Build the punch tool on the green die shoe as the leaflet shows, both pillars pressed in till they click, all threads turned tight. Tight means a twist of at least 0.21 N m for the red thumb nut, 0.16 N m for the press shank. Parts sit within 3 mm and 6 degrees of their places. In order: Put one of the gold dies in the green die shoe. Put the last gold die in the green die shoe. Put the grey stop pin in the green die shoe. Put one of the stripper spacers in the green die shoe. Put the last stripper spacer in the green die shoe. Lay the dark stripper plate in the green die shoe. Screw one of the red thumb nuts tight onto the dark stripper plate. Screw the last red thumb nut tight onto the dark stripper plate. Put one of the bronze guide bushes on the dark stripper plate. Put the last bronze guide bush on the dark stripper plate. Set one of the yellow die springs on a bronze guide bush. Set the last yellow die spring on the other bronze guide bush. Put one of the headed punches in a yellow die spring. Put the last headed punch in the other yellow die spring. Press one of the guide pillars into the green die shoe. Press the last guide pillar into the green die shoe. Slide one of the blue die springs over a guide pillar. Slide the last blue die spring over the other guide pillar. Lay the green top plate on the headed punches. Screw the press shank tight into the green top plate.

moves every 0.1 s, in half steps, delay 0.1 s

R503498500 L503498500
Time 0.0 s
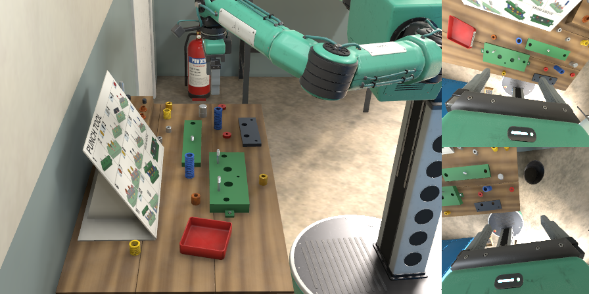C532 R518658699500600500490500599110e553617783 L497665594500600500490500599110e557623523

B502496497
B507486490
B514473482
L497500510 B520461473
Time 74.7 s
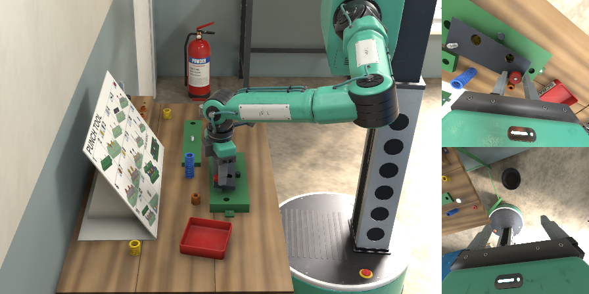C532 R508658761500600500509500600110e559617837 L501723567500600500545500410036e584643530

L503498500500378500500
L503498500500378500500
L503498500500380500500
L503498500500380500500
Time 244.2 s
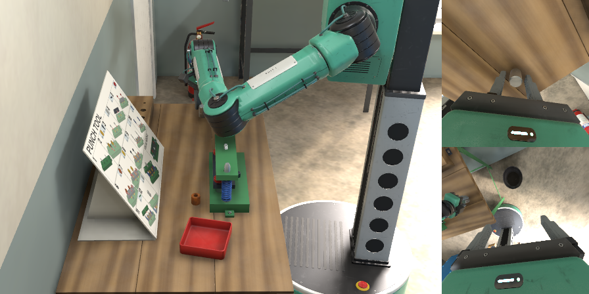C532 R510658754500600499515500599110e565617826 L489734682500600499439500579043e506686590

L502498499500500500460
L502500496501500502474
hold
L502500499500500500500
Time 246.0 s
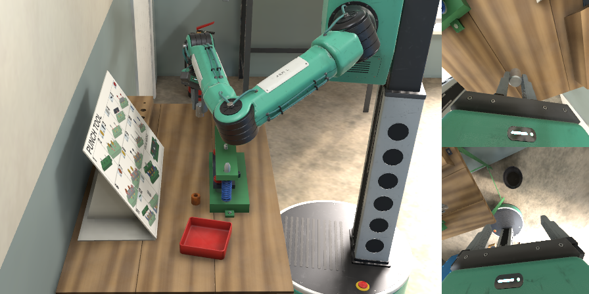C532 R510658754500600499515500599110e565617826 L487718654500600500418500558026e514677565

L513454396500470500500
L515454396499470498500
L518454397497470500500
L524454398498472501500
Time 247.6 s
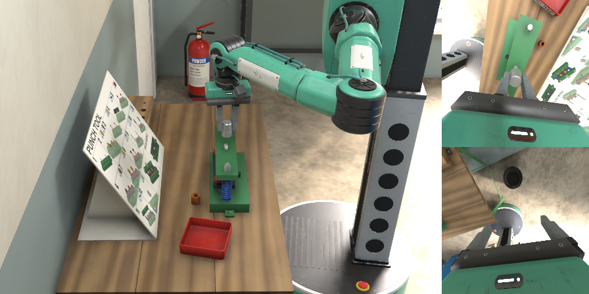C532 R509658754500600500515500599110e565617826 L506693583501600500401501487026e573640518

hold
hold
hold
L502498503
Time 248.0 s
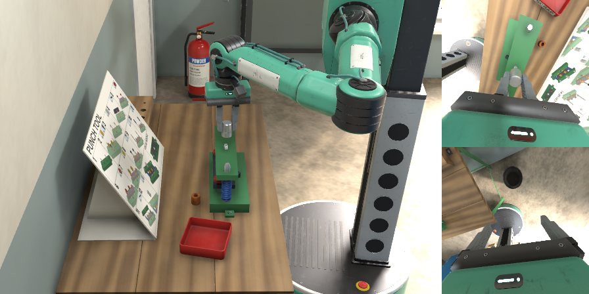C532 R510658754500600500515500599110e565617826 L506693583501600500401501487026e573639518

L502498506
hold
hold
hold
L500502497
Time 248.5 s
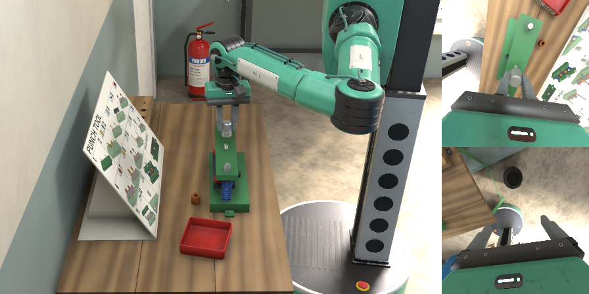C532 R509658754500600500515500599110e565617826 L506693583501600500401501487026e573640518

L501508494
L502522496
L502532499
L503528500
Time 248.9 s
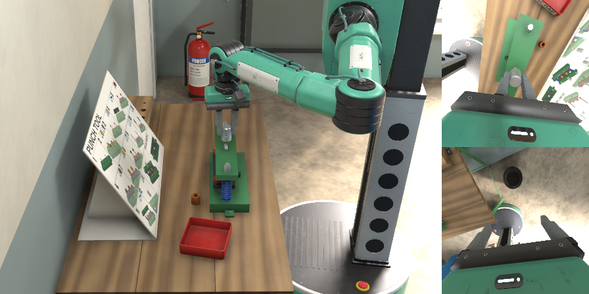C532 R510658754500600500515500599110e565617826 L506697582501600500401501487026e573640518

L503520500
L503514500
L503514500
hold
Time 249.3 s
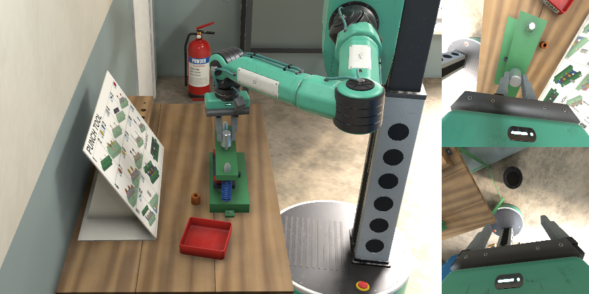C532 R510658754500600500515500599110e565617826 L506701582500600500401500487026e573640518

L501516502
hold
hold
L503504500
L503492500
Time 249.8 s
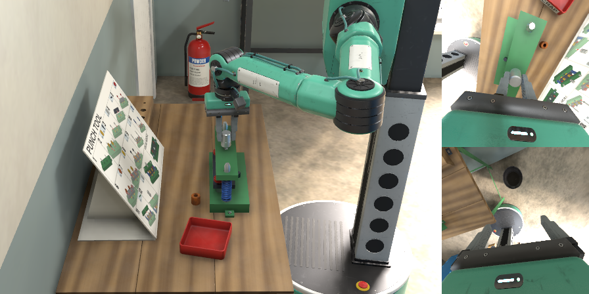C532 R510658754500600500515500599110e565617826 L506701582500600500401500487026e573640518

L503474500
L504460502
L504462502
L503472500
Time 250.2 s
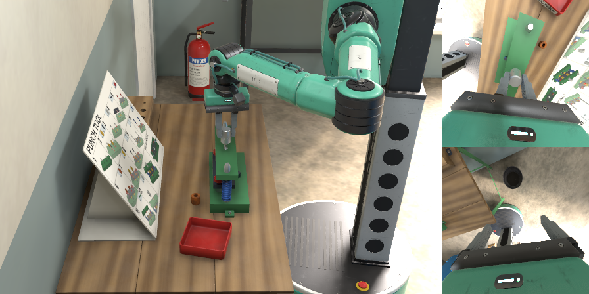C532 R509658753500600500515500599110e565617826 L506697582501600500401501487026e573640518

hold
L500494500
hold
hold
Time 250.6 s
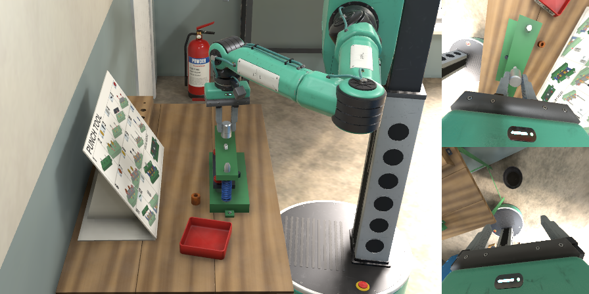C532 R509658754500600500515500599110e565617826 L506694582501600500401501487026e573640518

L504500505
L503508508
L502522506
L502534503
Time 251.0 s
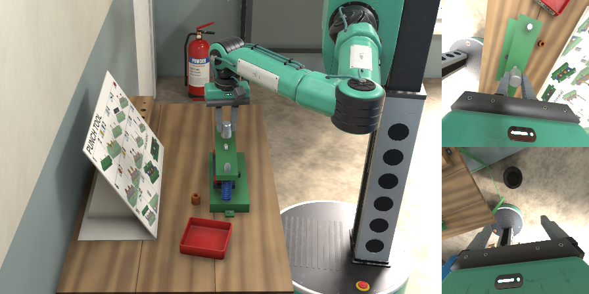C532 R510658754500600500515500599110e565617826 L506694583501600500401501487026e573640518

L504530502
L503520500
L501514502
L501514502
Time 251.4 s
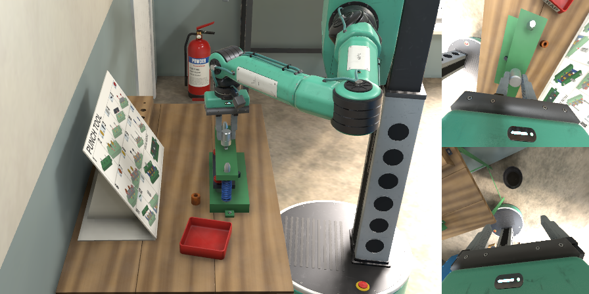C532 R509658754500600500515500599110e565617826 L506701583501600500401501487026e573641518

hold
L503500500
hold
hold
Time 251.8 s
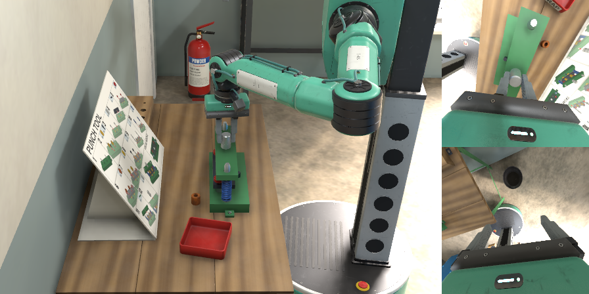C532 R510658754500600500515500599110e565617826 L506703583500600500401500487026e572641518

L503500500500546500500
L503500500500594500500
L503500500502614499500
L503500500502614499500
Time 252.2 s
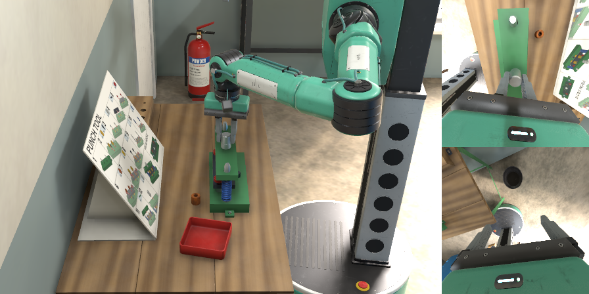C532 R510658754500600500515500599110e565617826 L506703583500600500405500530026e573641518

L503500500500616500500
L503500500500616500500
L503500500502614499500
L501498502502614499500
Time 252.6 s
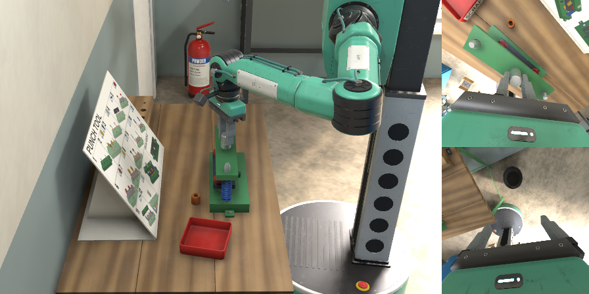C532 R510658754500600500515500599110e565617826 L506703583500600500450500587026e573641518

L503498500502614499500
L503498500502614499500
L503498500502616499500
L503498500502618499500
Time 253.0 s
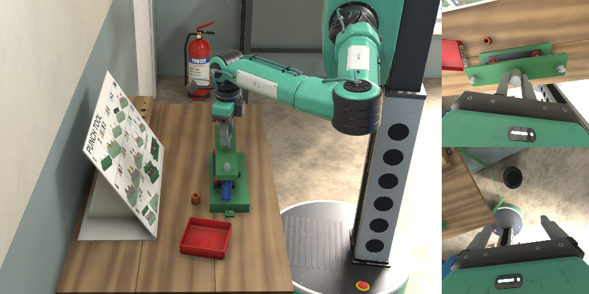C532 R509658754500600500515500599110e565617826 L506703583500600500542500591026e573641518

L503498500502614499500
L503498500502614499500
L503498500502616499500
L503498500502616499500
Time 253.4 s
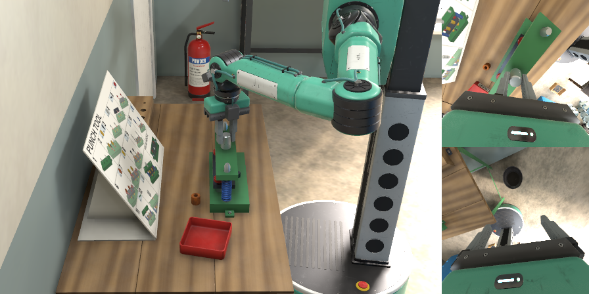C532 R509658754500600500515500599110e565617826 L506703583500600500596500529026e573641518

L503498500502616499500
L503498500502616499500
L503498500502616499500
L503498500500614500500
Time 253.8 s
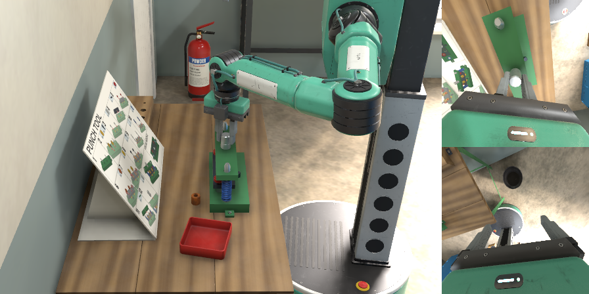C532 R510658754500600500515500599110e565617826 L506703583500600500590500456026e573641518

L503498500500616500500
L503498500502616499500
L503498500502616499500
L503498500500606500500
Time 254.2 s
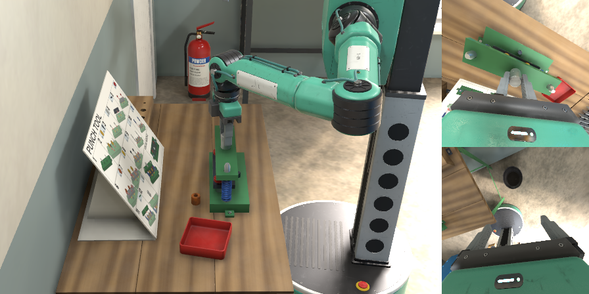C532 R510658754500600500515500599110e565617826 L506703583501600500516500401026e572641518

L503498500500568500500
hold
hold
hold
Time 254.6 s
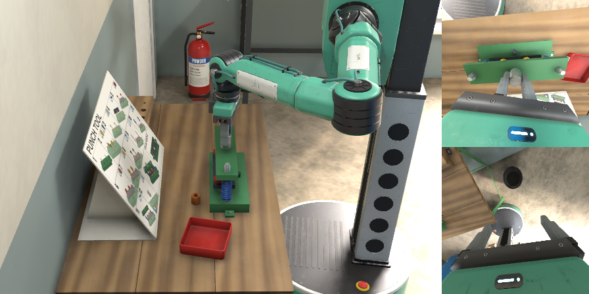C532 R510658754500600500515500599110e565617826 L506703583500600500476500403026e573641518

L503498500500450500510
L503498500499402498500
L503498500499380498500
L501498502500378500500
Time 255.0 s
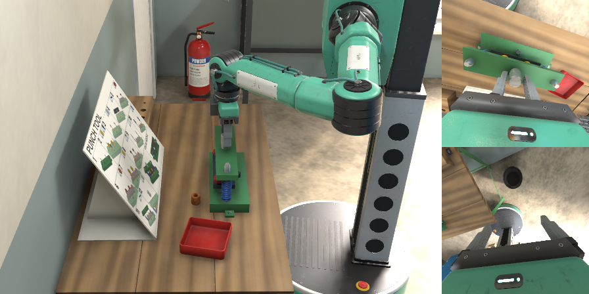C532 R510658754500600500515500599110e565617826 L506703583501600500521500402036e573641518

L501498502498378501500
L503498500499378498500
L503500500500378500500
L503500500500376500500
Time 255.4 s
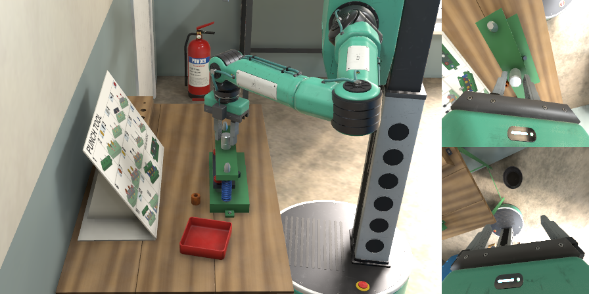C532 R510658754500600500515500599110e565617826 L506703583501600501589499455036e572641518

L503498500499378498500
L503496500499378498500
L501498502498378501500
L501498502498378501500
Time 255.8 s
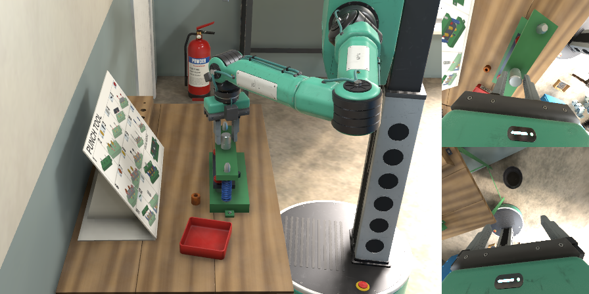C532 R509658754500600500515500599110e565617826 L506703583501600501591499542036e572641518

L503498500500378500500
L503498500499380498500
L503498500499378498500
L501498502500378500500
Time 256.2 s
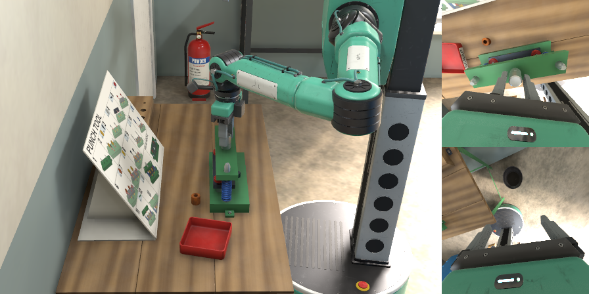C532 R510658754500600500515500599110e565617826 L506703583501600500524500597036e572641518

L503498500498378501500
L503498500498376501500
L501498502500378500500
L501498502500378500500
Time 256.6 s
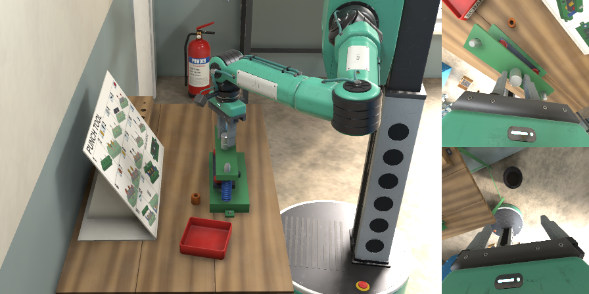C532 R510658754500600500515500599110e565617826 L506703583500600500439500580036e572641518

L503498500500378500500
L503498500500378500500
L503498500500378500500
L503500500498396501464
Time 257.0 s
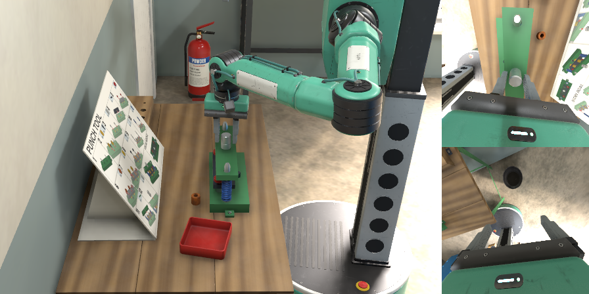C532 R510658754500600500515500599110e565617826 L506703583501600501400501502036e573641518

L503498500498478501500
L503498500500566500500
L503498500500612500500
L503498500500622500500
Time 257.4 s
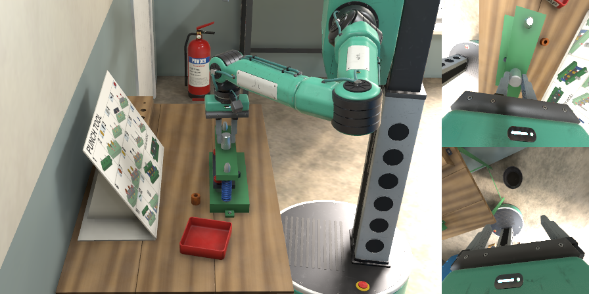C532 R509658754500600500515500599110e565617826 L506703583500600500400500505026e573641518

L503498500500624500500
L501498502502622499500
L501498502502622499500
L503498500503622500500
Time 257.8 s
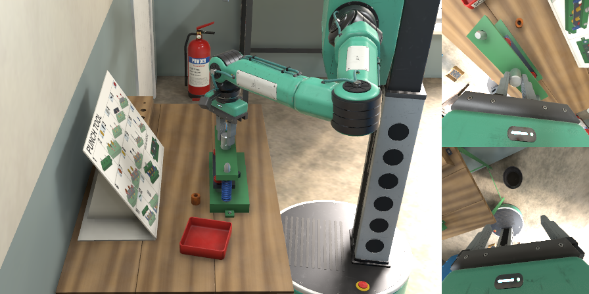C532 R510658754500600500515500599110e565617826 L506703583501600500441501581026e572641518

L503498500503622500500
L503498500502622499500
L503498500502622499500
L503498500502620499500
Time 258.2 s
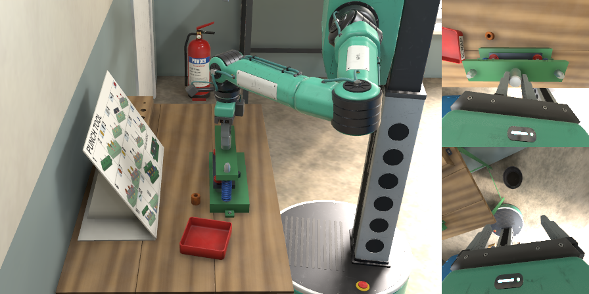C532 R509658754500600500515500599110e565617826 L506703583500600500527500596026e572641518

L503498500502622499500
L503498500502622499500
L503498500502622499500
L503498500502624499500
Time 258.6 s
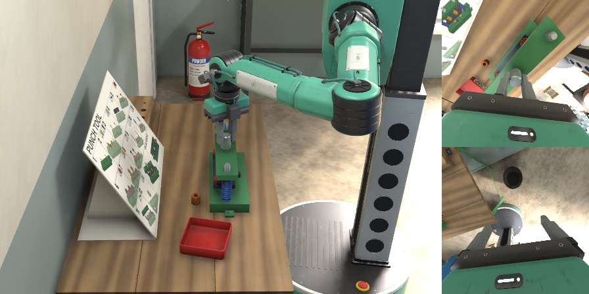C532 R510658754500600500515500599110e565617826 L506703583500600500591500540026e572641518

L503498500502622499500
L503498500502620499500
L503498500502622499500
L503498500502624499500
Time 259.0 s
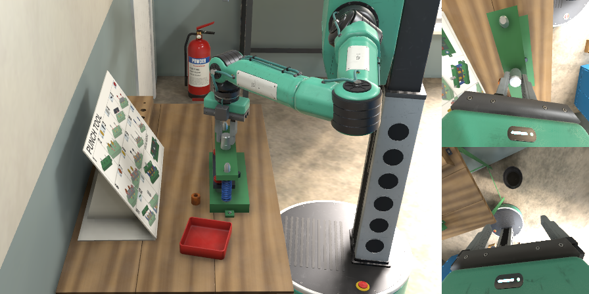C532 R510658754500600500515500599110e565617826 L506703583500600500589500454026e572641518

L503498500502622499500
L503498500500622500500
L503498500500622500500
L503498500500614500500
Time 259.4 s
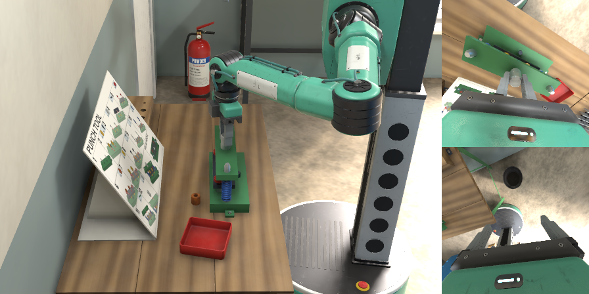C532 R510658754500600500515500599110e565617826 L506703583500600500519500402026e572641518

L503498500500570500500
L503498500499526498500
hold
hold
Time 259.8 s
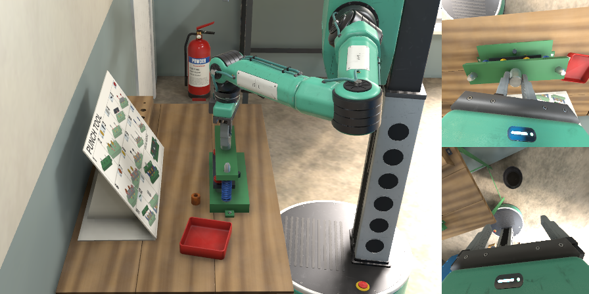C532 R510658754500600500515500599110e565617826 L506704583500600500476500403026e573641518

L503498500500450500510
L503498500499400498500
L503498500499380498500
L503498500499380498500
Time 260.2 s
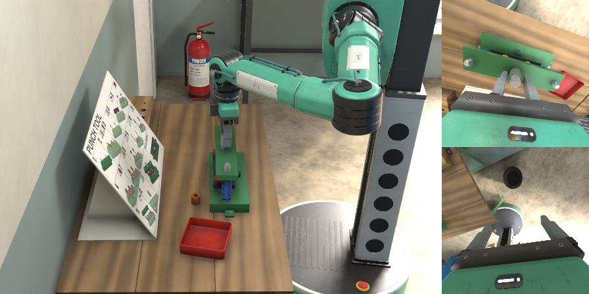C532 R510658754500600500515500599110e565617826 L506703583501600501522500402036e573641518

L503498500498378501500
L503498500498378501500
L503498500500378500500
L503498500499378498500
